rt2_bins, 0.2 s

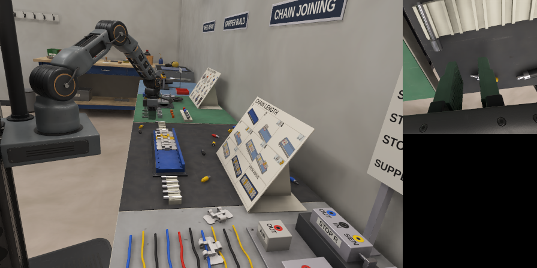R 517 251 61, 0 -1 -100, -35 -94 1, 22. Base. Camera 7 -1018 456, 52 79 -33, 85 -52 8

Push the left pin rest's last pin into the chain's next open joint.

0 134 148 126 128 128 128 194 128 128 128
